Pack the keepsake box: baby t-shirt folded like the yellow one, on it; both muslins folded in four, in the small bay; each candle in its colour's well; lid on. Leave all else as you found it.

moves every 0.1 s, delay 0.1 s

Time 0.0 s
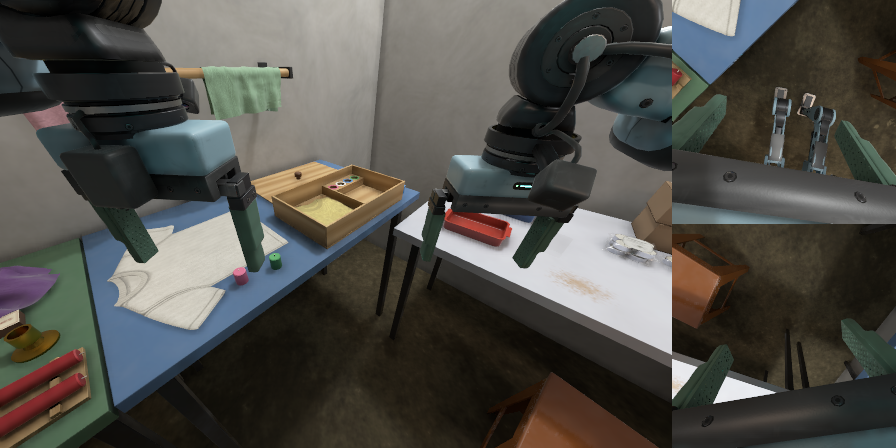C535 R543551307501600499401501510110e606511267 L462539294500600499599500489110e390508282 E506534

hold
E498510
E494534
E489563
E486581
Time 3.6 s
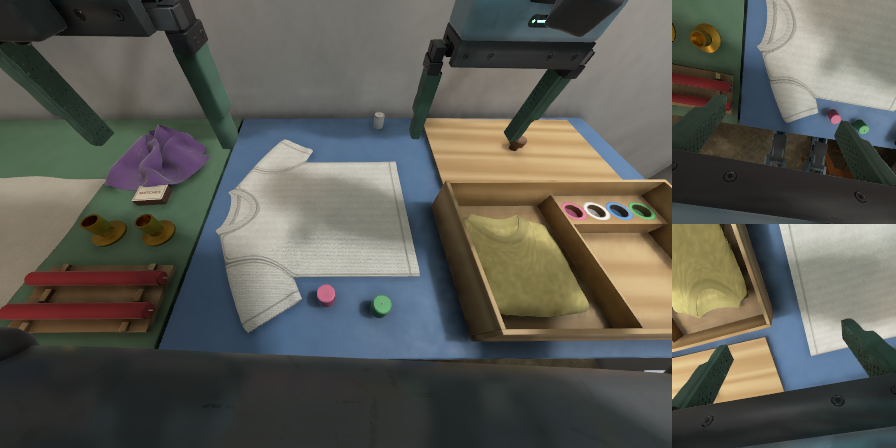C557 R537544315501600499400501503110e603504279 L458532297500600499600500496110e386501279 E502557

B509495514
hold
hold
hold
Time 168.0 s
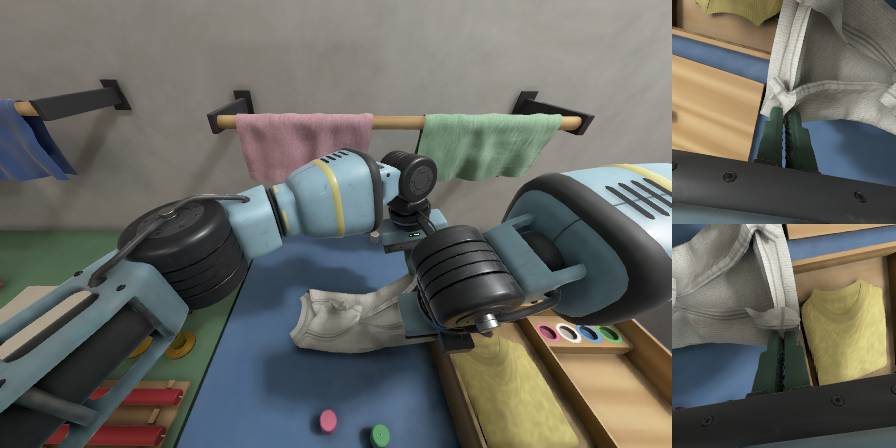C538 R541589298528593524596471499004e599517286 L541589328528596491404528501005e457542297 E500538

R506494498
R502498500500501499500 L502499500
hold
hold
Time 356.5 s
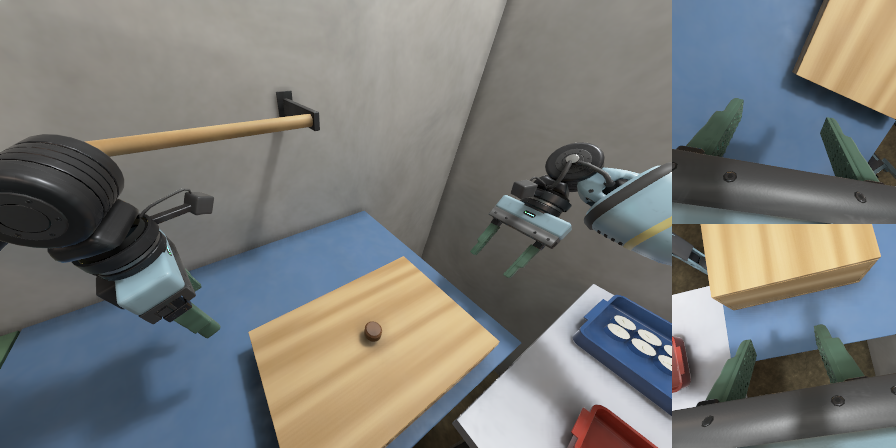C538 R576586331453584472449500586060e622553273 L448575299513598511565500424079e369522263 E500538

hold
hold
hold
hold
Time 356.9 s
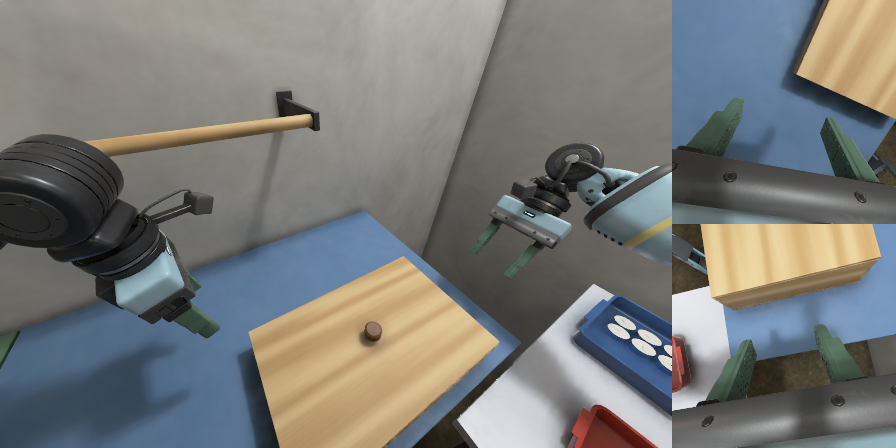C538 R576586331453584472449500586060e622553273 L448575299513598511565500424079e368522263 E500538

hold
hold
hold
hold
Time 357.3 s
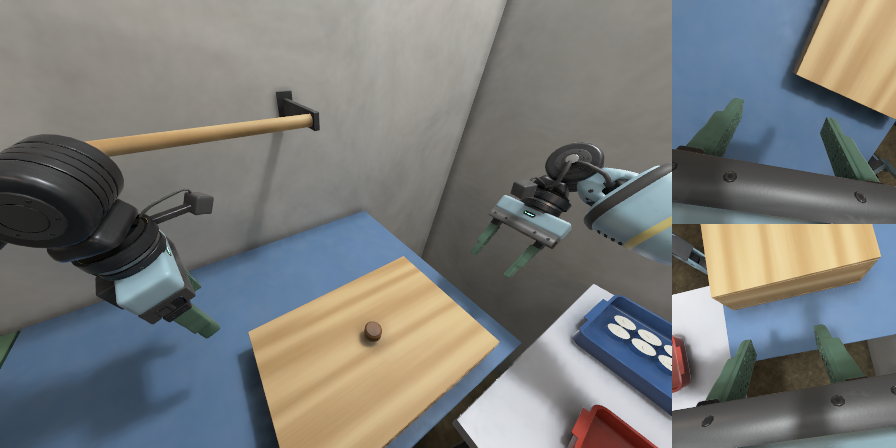C538 R576586331453584472449500586060e622553273 L448575299513598511565500424079e368522263 E500538

hold
hold
hold
hold
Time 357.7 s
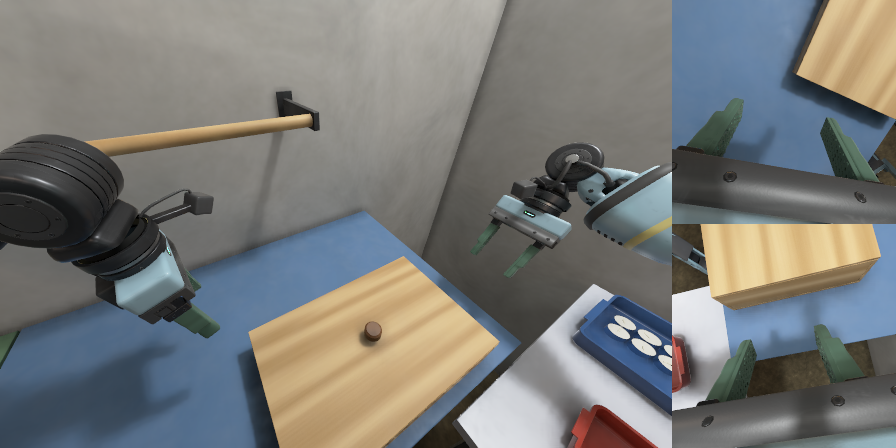C538 R576586331453584472449500586060e622553273 L448575299513598511565500424079e368522263 E500538

done
